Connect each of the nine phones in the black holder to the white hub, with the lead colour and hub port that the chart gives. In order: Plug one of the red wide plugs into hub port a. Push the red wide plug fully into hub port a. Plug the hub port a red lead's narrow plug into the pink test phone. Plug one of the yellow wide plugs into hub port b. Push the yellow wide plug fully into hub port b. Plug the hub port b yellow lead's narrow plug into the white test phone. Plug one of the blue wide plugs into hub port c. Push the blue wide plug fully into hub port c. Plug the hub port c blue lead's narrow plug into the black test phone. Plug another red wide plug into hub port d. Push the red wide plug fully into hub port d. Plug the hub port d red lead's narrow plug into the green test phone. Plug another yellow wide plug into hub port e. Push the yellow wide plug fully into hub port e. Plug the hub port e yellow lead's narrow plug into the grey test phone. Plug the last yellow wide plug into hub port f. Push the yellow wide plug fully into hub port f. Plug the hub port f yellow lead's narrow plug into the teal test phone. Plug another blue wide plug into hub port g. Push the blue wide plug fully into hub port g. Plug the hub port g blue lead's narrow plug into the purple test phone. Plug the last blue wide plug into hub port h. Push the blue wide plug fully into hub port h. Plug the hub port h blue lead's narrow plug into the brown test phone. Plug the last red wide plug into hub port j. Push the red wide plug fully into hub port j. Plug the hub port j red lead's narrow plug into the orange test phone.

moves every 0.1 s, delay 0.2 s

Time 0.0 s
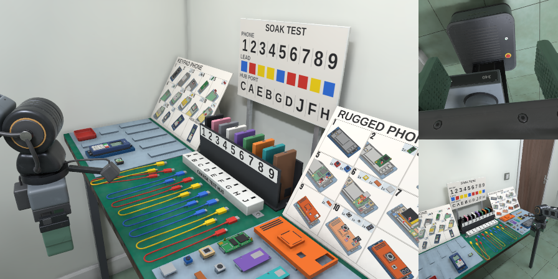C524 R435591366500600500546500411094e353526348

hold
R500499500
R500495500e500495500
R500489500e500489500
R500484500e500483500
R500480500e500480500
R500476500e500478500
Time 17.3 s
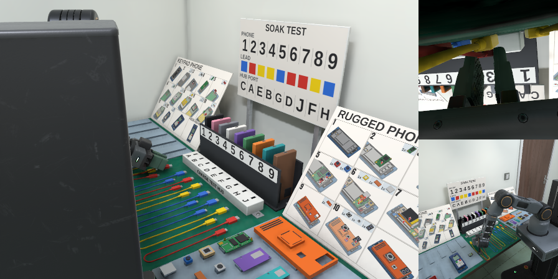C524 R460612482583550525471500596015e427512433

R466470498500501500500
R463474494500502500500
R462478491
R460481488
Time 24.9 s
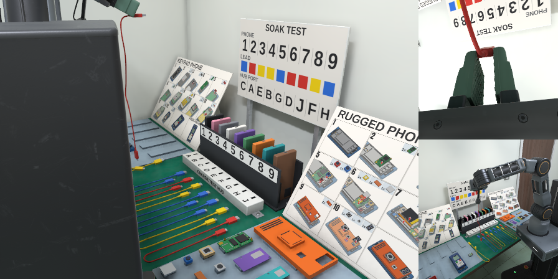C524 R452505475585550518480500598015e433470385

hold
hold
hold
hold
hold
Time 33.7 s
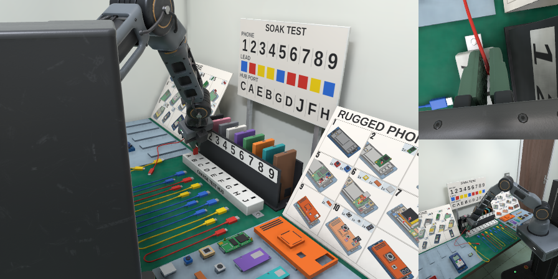C524 R485608499489585552583479552008e468502422

R499485489500500500524
R496486486498503502500
R491491486495506505500
R483493484492509507500
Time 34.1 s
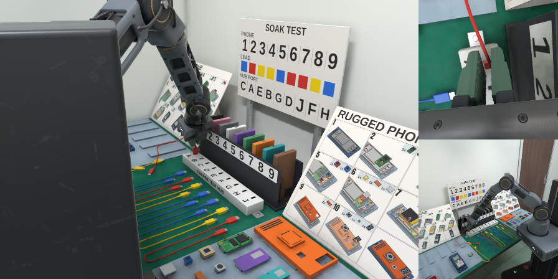C524 R484603495489585551584480551024e467497418

R478492481489510509500
R476493480487510509500
R477496481485510508500
R477498484484509507500
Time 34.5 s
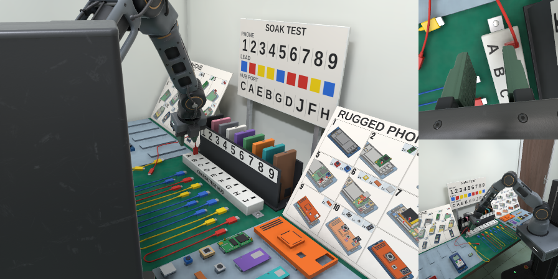C524 R476600487485590540591497541032e462492415

R479499485483507505500
R481501487481506503500
R483502489481506502500
R484503491481506501500
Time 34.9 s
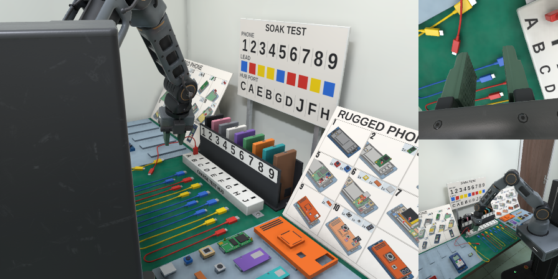C524 R468599481482596522595511530032e458490415

R485502492481506500500
R487503493481505499500
R488504494481505499500
R490504496481505498500
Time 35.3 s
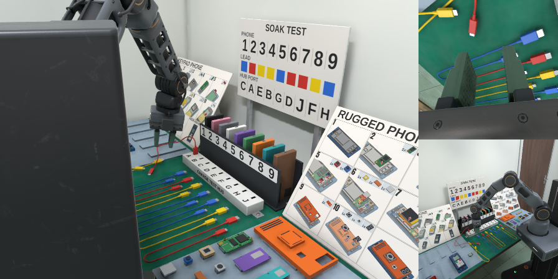C524 R461600477483598493597518517032e455494420

R490504496481505498500
R491504497481504497500
R492505498482504497500
R493505498482505497500
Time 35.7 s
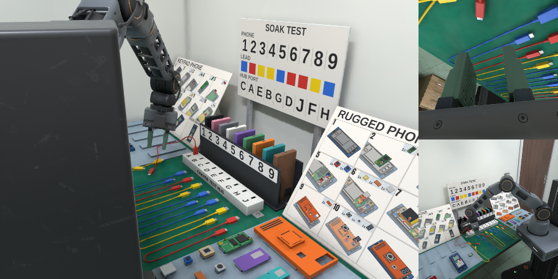C524 R457602475485594471598518506032e453502427

R494506498482505496500
R495506499482505496500
R495506500482505496500
R496507501481505496500
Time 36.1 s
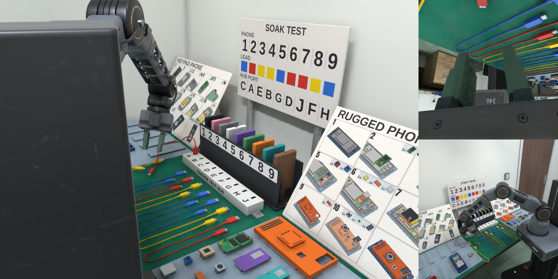C524 R455604475487583445599511494032e451514433

R496507501482505496500
R498507501486504496500
R499505500490503497500
R499503500494502499500
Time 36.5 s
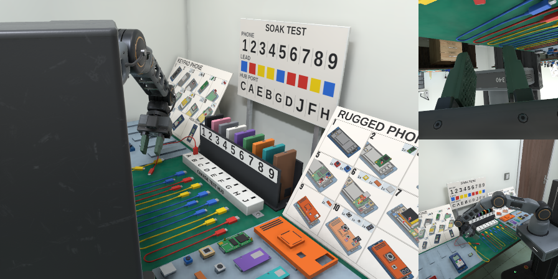C524 R453606475488569429599503486032e450530439

R500501500
hold
hold
R500516504500501500491
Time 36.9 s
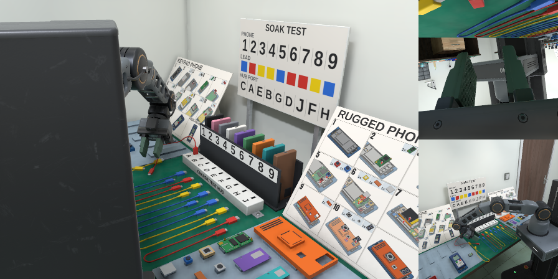C524 R453607475487564424599500484032e450534439

R499531507
R499531505500501500500
R500520502
R500511500
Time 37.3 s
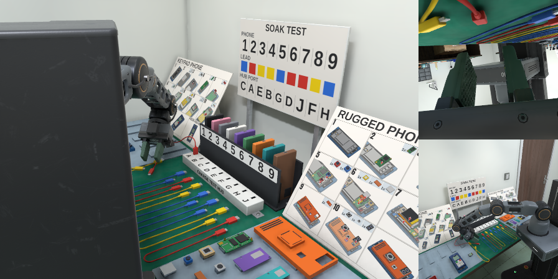C524 R453616477487564424598500482027e450545440

R500508500
hold
hold
hold
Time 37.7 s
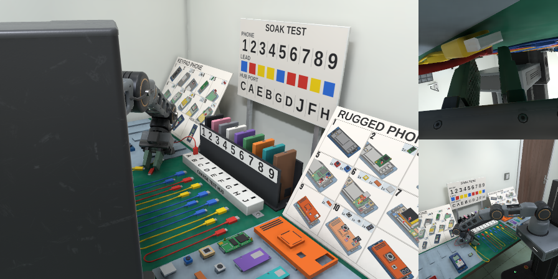C524 R453620477486564425598500482023e450549440

R500500500500500500477
hold
hold
hold
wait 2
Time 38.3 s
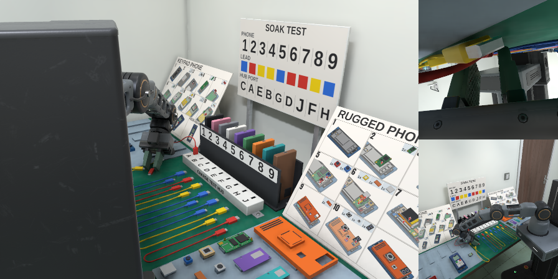C524 R453620477486564425598500482015e450549440

hold
hold
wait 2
R501480500504499501500
R502460500509497501500
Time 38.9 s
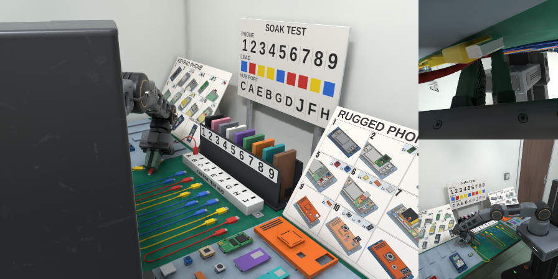C524 R453619477486564425598500482011e450549440

R503450500514495502500
R504455499516493503500
R506458499517493503500
R507460498518493503500
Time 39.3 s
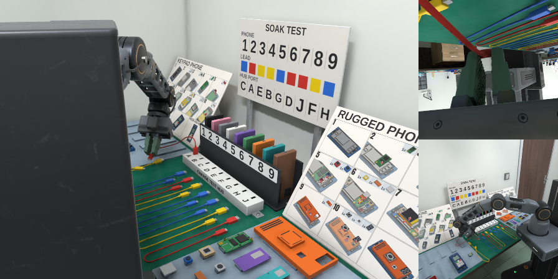C524 R454600477489578438599507491011e450521437

R509461499518493503500
R510463499517492503500
R512464499517492503500
R514466500518493503500
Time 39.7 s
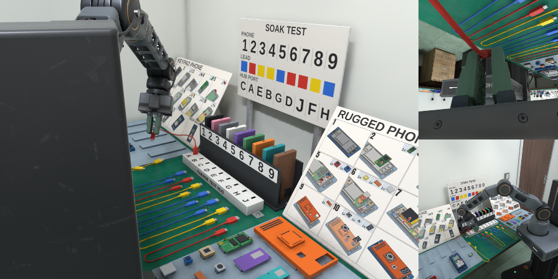C524 R458586476490590457599512502011e451500425

R516468501518493503500
R518472502517493503500
R521475504517493503500
R524478506517493503500
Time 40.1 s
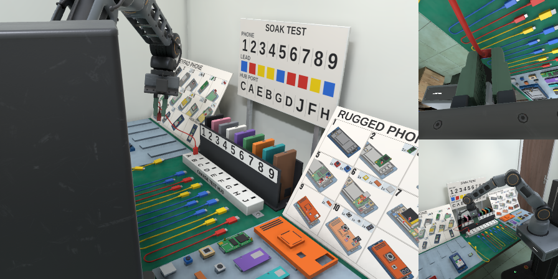C524 R464573477489597480598514516011e452486413

R527482508518493503500
R529485511518493503500
R532488513518493503500
R535492515518493503500
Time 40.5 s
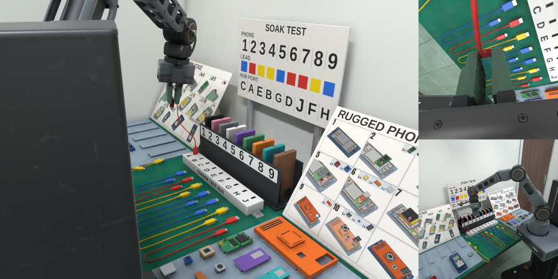C524 R475565480485599504594513530011e456482405

R537495517518493503500
R538498519518493503500
R537501519518493503500
R535502517518493503500
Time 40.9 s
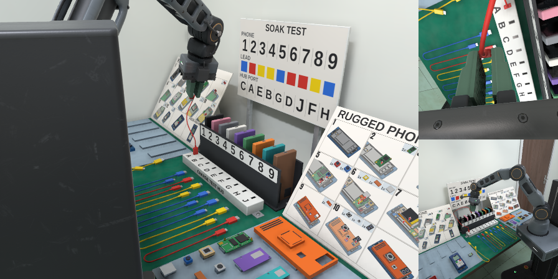C524 R490562488478594527590509543011e464484405

R531503515518493503500
R528506515517494503500
R525518517511496502500
R521530517
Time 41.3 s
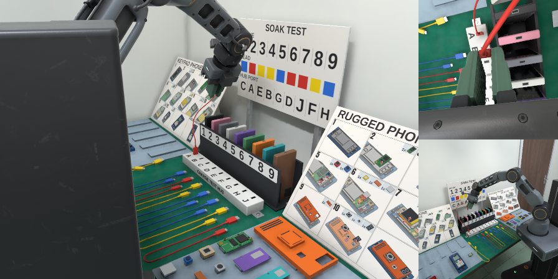C524 R505565496469582549585500553011e473490408

R512533512
R503529505
R499516501
R498506500
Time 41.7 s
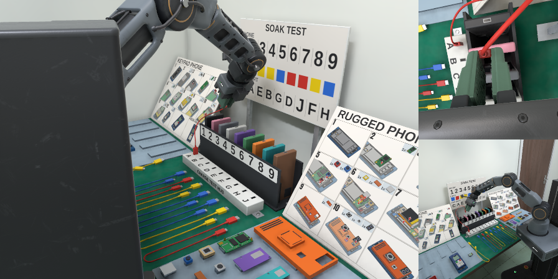C524 R509577500468581550584500554011e479500413

hold
hold
R500500500
hold
R500501500
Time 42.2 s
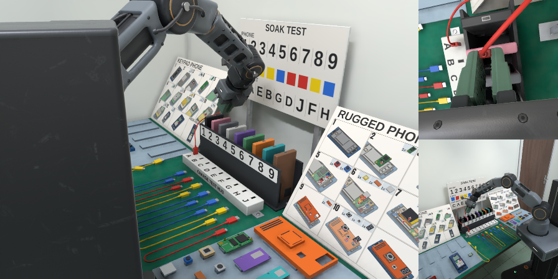C524 R509578500469581550584500554011e479500414

R500508502
R500515504
R500514503
R500508501
R499505499
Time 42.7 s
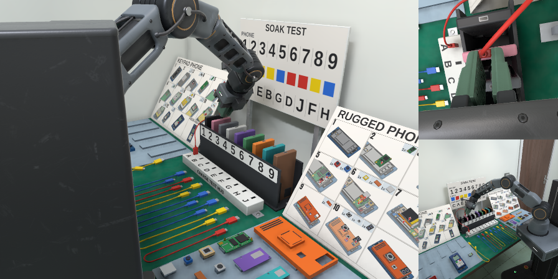C524 R509582501468581550584500554011e480503415

R499507499
R498507499
R497509499
R499511500
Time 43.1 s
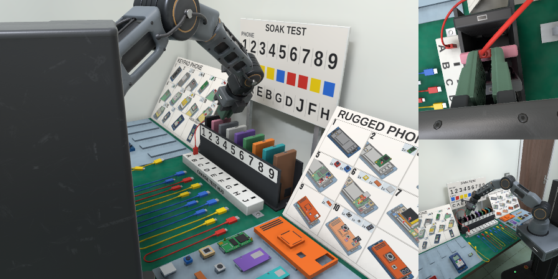C524 R509583501469580551584499554011e480503415

R502512501
R501514501
R499515500
R498515500
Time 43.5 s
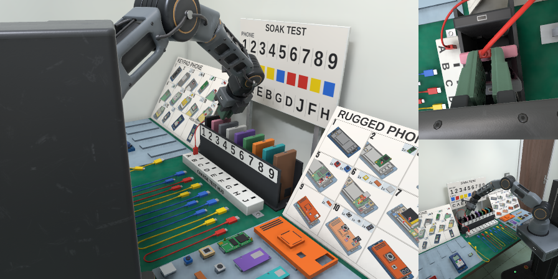C524 R509583501468579552584499554011e481504416

R498515500
hold
hold
R499506500
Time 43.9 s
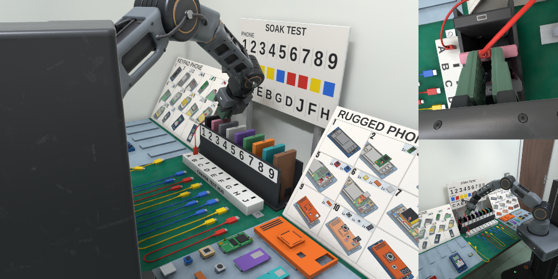C524 R509583501468579552584499554011e481504415

R499497501
R499492501
R499488500
R500491499
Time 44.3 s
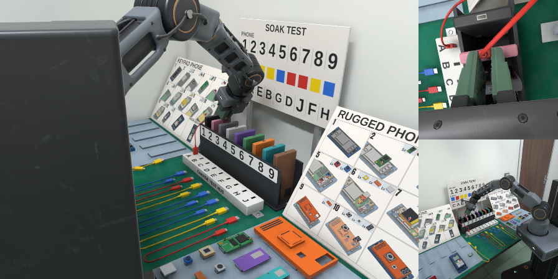C524 R509581501469581550584500554011e480503415

hold
hold
hold
hold
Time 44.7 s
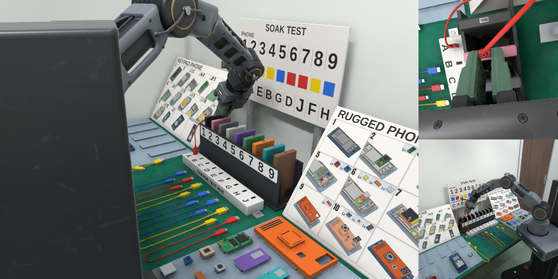C524 R509580501469581549584500554011e479502415

hold
R499505501
R499509501
R499509501
R500506500
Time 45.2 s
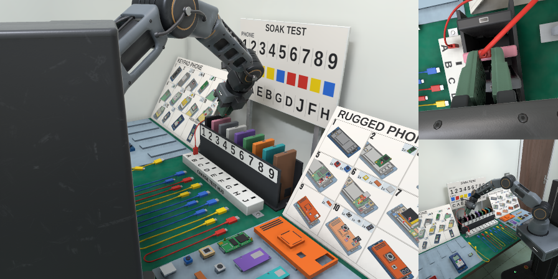C524 R509582501469581550584500554011e480503415

R500506500
R500507500
R498508499
R498509498
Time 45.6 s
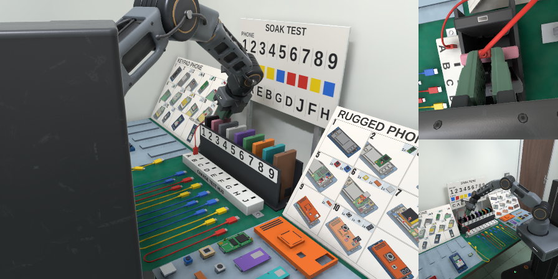C524 R509583501468580550584499554011e480504416

R500511500
R502512501
R501514501
R499515500
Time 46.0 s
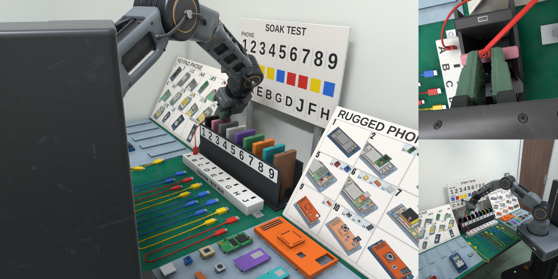C524 R509583501468580551584499554011e481504416

R499516500
hold
hold
hold
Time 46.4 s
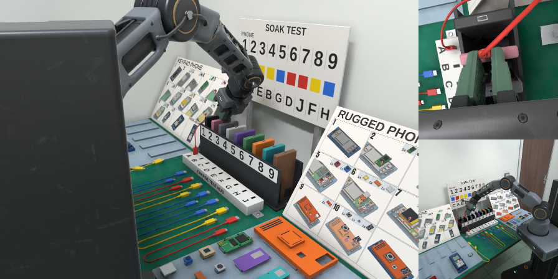C524 R509584501468579552584499554011e481504416

R499506501
R499498501
R500492500
R500488500
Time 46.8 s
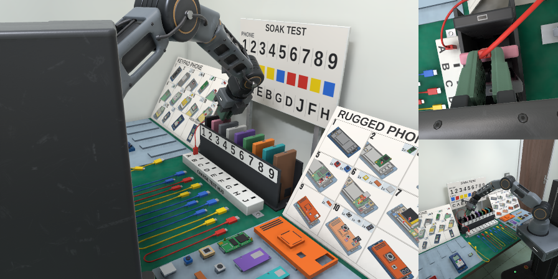C524 R509584501468581550584500554011e480504415

R500491499
hold
hold
hold
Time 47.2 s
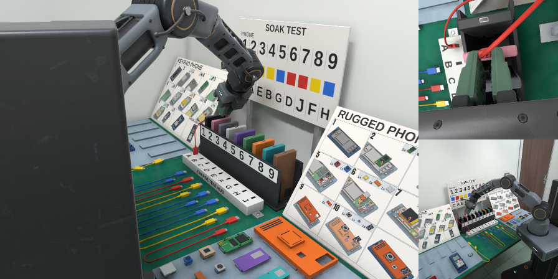C524 R509580501469581550584500554011e479502415

R501504500
R502508499
R501509499
R500507499
R499506500
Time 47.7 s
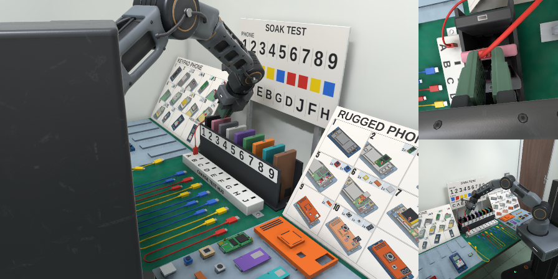C524 R509583500469581550584500554011e480503415

R500507500
R498507499
R498509499
R500511500
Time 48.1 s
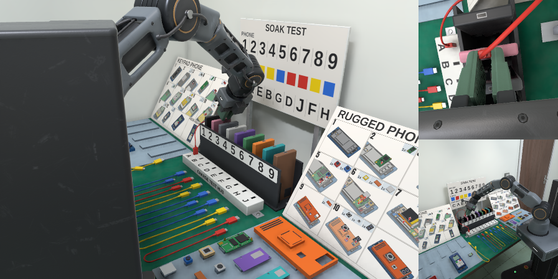C524 R509584500469580551584499554011e480504415

R502512501
R501514501
R499515500
hold
